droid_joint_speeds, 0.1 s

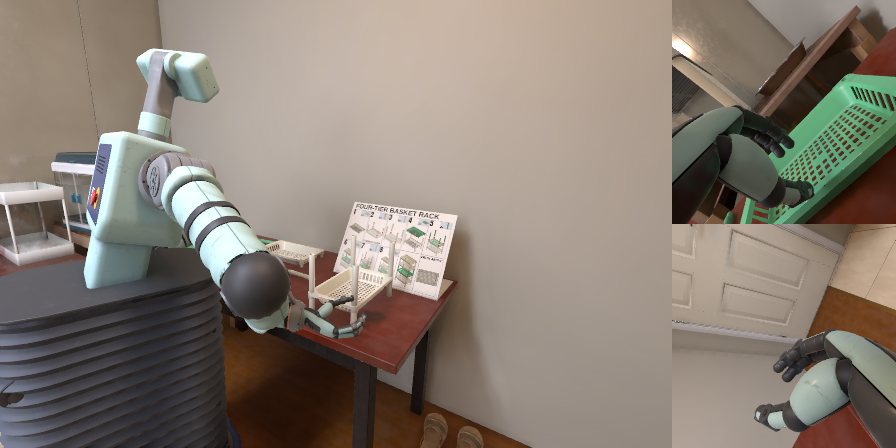R joints 6 74 -53 128 -2 -127 -63, 373 -442 758, 93 -22 29, -2 -83 -56, 36, tips 13 15 105, 21 64 105, 6 63 105. L joints 17 22 12 100 2 -126 124, 412 541 678, -6 43 -90, 12 -89 -43, 38, tips 13 -15 105, 20 -65 106, 5 -65 105. Torso joints 131. Base. Camera -82 -909 1109, 63 74 -24, 77 -64 2

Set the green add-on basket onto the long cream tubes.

[0.00, 0.00, 0.00, 0.00, 0.00, 0.00, 0.00, 0.56, 0.000, 0.000, 0.000, 0.000, 0.000, 0.000, 0.000, 0.000, 0.000, -0.02, 0.01, 0.00, 0.00, 0.00, 0.02, 0.00, 0.53, 0.000, 0.000, 0.000, 0.000, 0.000, 0.000, 0.000, 0.000, 0.000, 0.000, 0.000, 0.000, 0.00]
